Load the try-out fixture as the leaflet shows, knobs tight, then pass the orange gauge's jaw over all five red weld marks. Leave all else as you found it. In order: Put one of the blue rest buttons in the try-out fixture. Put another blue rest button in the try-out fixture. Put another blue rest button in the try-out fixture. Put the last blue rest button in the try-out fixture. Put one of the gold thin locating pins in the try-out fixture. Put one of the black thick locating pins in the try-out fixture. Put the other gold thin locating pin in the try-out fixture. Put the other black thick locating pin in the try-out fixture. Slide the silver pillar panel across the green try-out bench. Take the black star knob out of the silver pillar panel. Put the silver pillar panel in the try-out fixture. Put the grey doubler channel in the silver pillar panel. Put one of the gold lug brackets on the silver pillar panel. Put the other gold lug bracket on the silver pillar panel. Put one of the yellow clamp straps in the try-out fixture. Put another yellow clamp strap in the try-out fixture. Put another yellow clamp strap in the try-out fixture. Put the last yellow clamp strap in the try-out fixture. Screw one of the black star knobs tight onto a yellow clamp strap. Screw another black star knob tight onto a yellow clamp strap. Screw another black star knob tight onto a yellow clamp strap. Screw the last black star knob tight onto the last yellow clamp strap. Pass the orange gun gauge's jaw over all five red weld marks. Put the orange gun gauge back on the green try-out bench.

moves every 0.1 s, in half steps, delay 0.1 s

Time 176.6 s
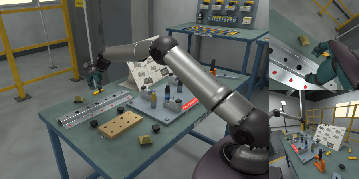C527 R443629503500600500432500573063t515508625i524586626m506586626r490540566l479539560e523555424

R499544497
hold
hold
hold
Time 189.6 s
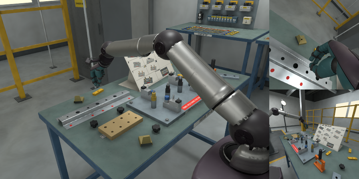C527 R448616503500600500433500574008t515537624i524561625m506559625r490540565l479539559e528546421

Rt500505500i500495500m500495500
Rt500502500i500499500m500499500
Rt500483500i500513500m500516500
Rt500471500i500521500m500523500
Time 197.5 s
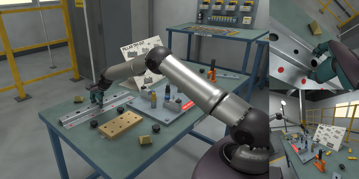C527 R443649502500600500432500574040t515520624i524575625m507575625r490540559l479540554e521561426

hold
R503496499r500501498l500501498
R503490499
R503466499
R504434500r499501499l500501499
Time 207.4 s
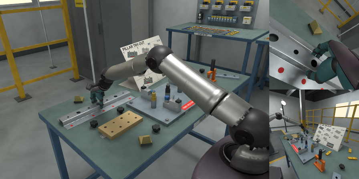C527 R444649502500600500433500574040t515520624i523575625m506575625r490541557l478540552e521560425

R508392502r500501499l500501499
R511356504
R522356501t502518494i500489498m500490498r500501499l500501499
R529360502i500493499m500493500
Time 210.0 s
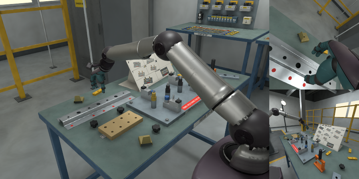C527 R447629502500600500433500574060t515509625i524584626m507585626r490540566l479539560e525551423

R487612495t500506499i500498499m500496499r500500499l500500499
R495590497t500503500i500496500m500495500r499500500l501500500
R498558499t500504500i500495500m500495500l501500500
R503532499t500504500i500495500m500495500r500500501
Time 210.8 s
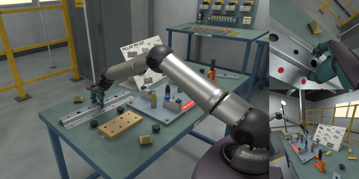C527 R444649502500600500433500574043t515517624i524575626m506576626r490540566l479539560e522560425

Rt501518496i499492498m500491497r500500497l500500498
Rt502529492i499486497m500485495l500500497
Rt502530491i498485497m499485495r500500497
Rt502530492i498484497m499484496r500500497l501500497
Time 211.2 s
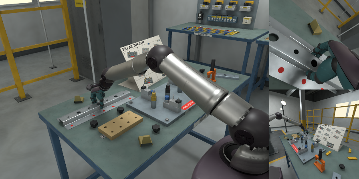C527 R445649502500600500433500574040t515520624i524575625m506575625r490540563l479539557e522560425

Rr500500497
Rr500500497l501501498
Rt503530491m500484495r500500497l500500498
hold
R503498499r500501497l500500498
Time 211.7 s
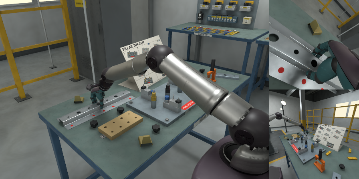C527 R444649502500600500433500574040t515520624i523575625m506575625r490540559l479539553e522560425

R503496499
R503488499
R503466499r499501499l500501499
R504434500
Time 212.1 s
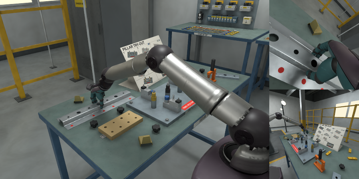C527 R445649502500600500433501574040t515520624i523575625m507575625r490541557l479540552e522560425

R506392501
R512356502r500502499l500501499
R522358501t501517494i500489497m499490497
R528362504t500507498i500492498m500493499
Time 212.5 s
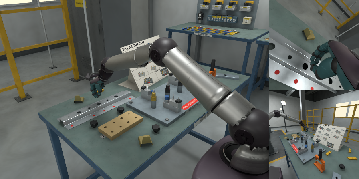C527 R446630502500600500433500574000t518549616i522559622m506558620r490543556l478541551e525551423

R529384505t497484508i502504503m501504505r500497510l501498509
R522424501t498485508i501504503m501504505
R513464501t498489507i501502503m500502504
Rt500500502i500498501m500497501
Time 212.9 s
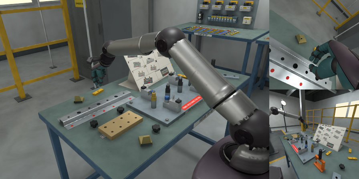C527 R449616503500600500433500574010t515536624i524562625m506559625r490540565l479539559e529544421

Rt500505500i500495500m500495500
R503498499t500506500i500494500m500495500
Ri500494500m500495500
Rt500486500i500510500m500512500
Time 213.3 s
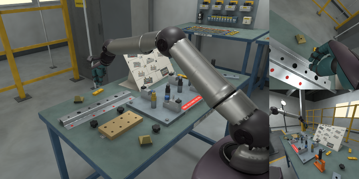C527 R449616503500600500433500574000t515541625i524555626m506553625r490540566l479539560e529544421

Rt500473500i500524500m500523500
Rt500472500i501530500m500527500
Rt500479499i500519499m500519500
Ri499509499m500512499
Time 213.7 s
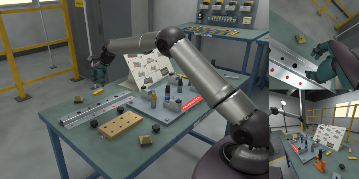C527 R449616503500600500433500574055t515513625i524584626m507581626r490540566l479539560e529544421

Rm500506500
Rt500498500i500501500
hold
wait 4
R499522497
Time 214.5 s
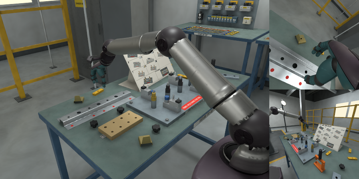C527 R449616503500600500433500574064t515507624i524586625m507587625r490540566l479539560e529544421

R493548496
R487586495
R482610495t500504500i500497500m500496500
R481626494t500506500m500497499
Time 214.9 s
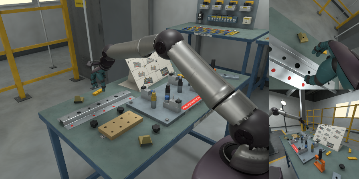C527 R448626502500600500433500574063t515508624i524585625m507586626r490540566l479539560e527549422

R482628495t500503500m500497500
R489612496t500506500i500497500m500497500l500500499
R495588497i500495500m500495500l500499500
R501556498i500495500m500495500l500499500
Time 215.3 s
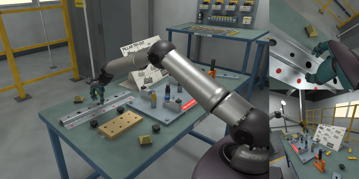C527 R445645502500600500433500574051t515515624i524581625m507581625r490540566l479539559e522558425

R503532499t500504500i500495500m500495500l500500501
Ri500495500m500495500
R503504499t500503500i500495500m500495500
Rt500499500i500499500m499500500
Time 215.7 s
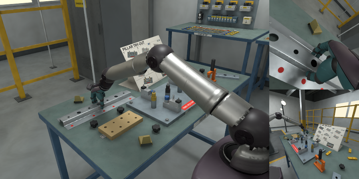C527 R445649502500600500433500574044t515517624i524576625m506576625r490540566l478539560e522560425

Rt501511498i499495499m500495498r500500499l501500498
Rt502523495i499490498m500490497r500500497l501500497
Rt502531492i498485497m500485496
Rr500500497l501500497
Rt502530491i498483496m499484495r500500497
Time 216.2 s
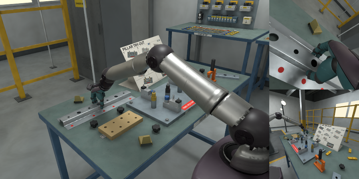C527 R445649501500600500433500574040t515520624i523575625m507575625r490540563l479539557e522560425

Rl501500497
Rr500500497
Rl500500498
Rr500501497l500500498
hold
R503496499
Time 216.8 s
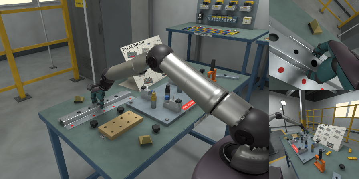C527 R445649501500600500433500574040t515520624i523575625m506575625r490540558l479539553e522560425

R503490499r500501499l500501499
R503466499
R504436500
R506392501r499501499l500501499
R512358502
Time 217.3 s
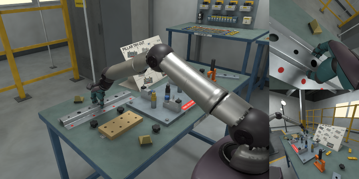C527 R445645502500600500433500574031t515525623i523571624m506571624r490541557l479540552e523556424

R522358501t502516494i500490498m500490498r500502499l500501499
R528362504t501507499i500493500m500493500l500501500
R529384505t498484509i502505504m501504506r500498510l501498509
R522424501t498485508i501503503m501503505
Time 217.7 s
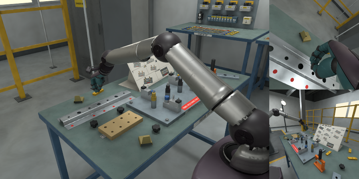C527 R448623502500600500433500574000t517549617i523558623m506556621r490543556l478541551e528546421

Rt498491506i501500502m500501503
Rt499502501i500496500m500496500
Rt500505500i500495500m500495500
Rt500502500i500498500m500501500
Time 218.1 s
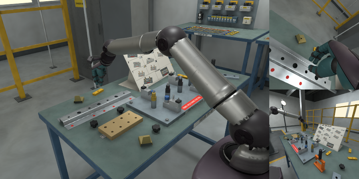C527 R450616502500600500433500574004t515538624i524558625m506557625r490540566l479539560e530544421

Rt500483500i500514500m500515500
Rt500473500i500522500m500523500
Rt500471500i500526500m500525500
Rm500517500
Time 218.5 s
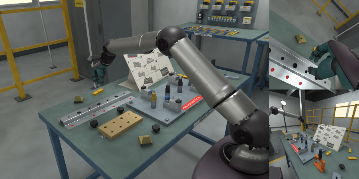C527 R450616502500600500433500574047t515516625i524578626m506578625r490540566l479539560e530544421

hold
hold
hold
hold
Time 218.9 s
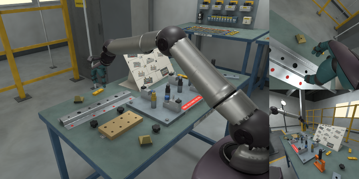C527 R450616502500600500433500574064t515507625i524586626m507586625r490540566l479539560e530544421

hold
R498522499
R493548496
R487586495
R482610495t500504500i500497500m500497500
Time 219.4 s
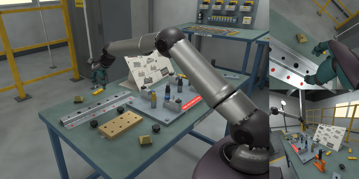C527 R449622502500600500433500574064t515507625i524586626m507586625r490540566l479539560e528546421

R482626495t500506500l500500499
R482628495t500503500m500497500
R489612496t500507500i500496500m500496500r500500499
R495588497t500503500i500496500m500495500r500500501
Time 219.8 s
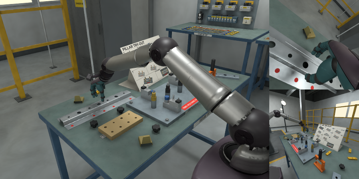C527 R445642501500600500433500574055t515512625i524582626m506583625r490540566l479539559e523555424

R500556500t500503500i500495500m500495500r500500501l500500501
R503532499t500503500i500495500m500495500
R503514499t500504500i500495500m500495500
Rt500504500i500494500m500495500
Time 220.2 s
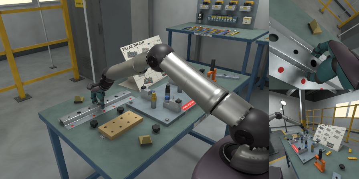C527 R445649502500600500433500574045t515517625i524576626m506577625r490540567l478539560e522559425

Rt500504500i500499500m500500499r500500499
Rt500507499i499496499m500497499l500500499
Rt501519496i499490498m500491498r500500497l501500497
Rt502529492i498484497m499485496r500500497
Rt503530491i499483496m499484495r500500497l501501497
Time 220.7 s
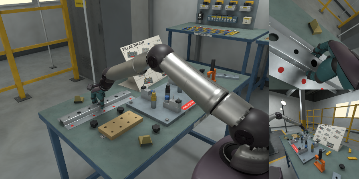C527 R445649501500600500433500574040t515520624i524575625m506575625r490540564l479539558e522559425

Rt503531490i498482496m499483495r500500497l501500497
Rr500500497l500500498
Rr500500497l500500498
Ri499482496r500500497l500500498
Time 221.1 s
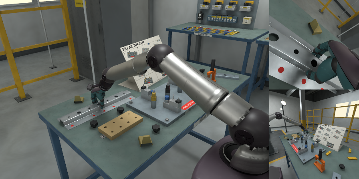C527 R445649501500600500433500574040t515520624i523575625m506575625r490540560l479539555e522559425

R503498499500502500500
Rr500501498l500501498
hold
hold
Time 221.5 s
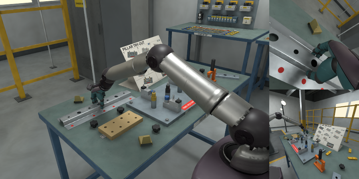C527 R445649502500600500433500574040t515520624i524575625m506575625r490541557l478541552e522559425

R503496499r500501499l500501499
R503488499
R503466499
R504436500r499501499l500501499
R506392501
R511358501
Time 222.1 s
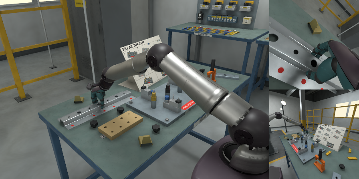C527 R445646501500600500433500574038t515520624i524573625m506573625r490542556l478542551e523555424

R522354501t502520493i499488497m500489497r500501499
R528362504i499493499m500493499
R536370506t498483508i501505503m501504505r500498510l501497509
R530406503t498485508i501504503m501504505
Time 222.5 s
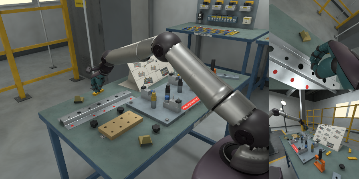C527 R448623502500600500433500574000t517549617i523557623m506555621r490542556l478542551e528545421

Rt498489506i501501502m500502503
R509482500t499500502m500497501
Rt500504500i500495500m500496500
Rt500505500i500495500m500496500
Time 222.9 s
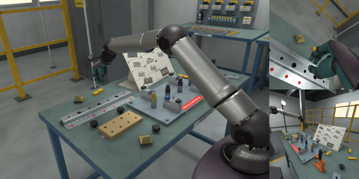C527 R451614503500600500433500574007t515536624i524559625m506558625r490540566l479539559e530543420

Rt500504500i500495500m500495500
Rt500503500i500495500m500495500 B500498500
Rt500503500i500496500m500498500 B500491500
Rt501512496i499493498m499494497r500500499l500500499 B500479501
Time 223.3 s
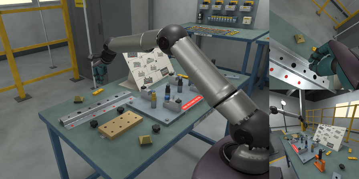C527 R451614503500600500433500574000t515541624i524553626m506552625r490540566l479539560e531543421

Rt503524490i497489495m499489494r500500497l501500497 B500464501
Rt504529485i496486493m499486492 B500452501
Rt502519491i497491496m499491495r500500497l501501497 B500442501
Rt501509496i499495498m500496498r500500497l501500497 B500437501
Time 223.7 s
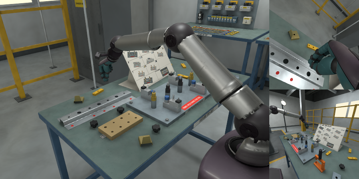C527 R462614514500600500433500574000t515546623i523551625m505549624r490540563l479539557e544543434

Rt500499500i501499500m501501501l500500498 B500435502
Rt500499500i501500500r500501497l500500498 B500436502
B500440502
Rl500501499 B499447501
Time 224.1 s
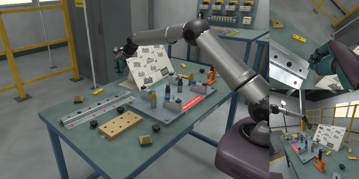C527 R481614532500600500433500574000t515543623i524552625m506551625r490541560l479540554e563543452

Rr500501500l500501500 B499457500
Rl500500501 B500469500
Ri499498499r500500501 B500483501
hold
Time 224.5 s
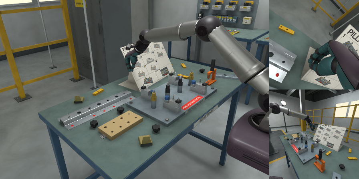C527 R493613543500600500433500574000t515543623i524552625m506551625r490542559l478540554e573543461

hold
hold
hold
hold
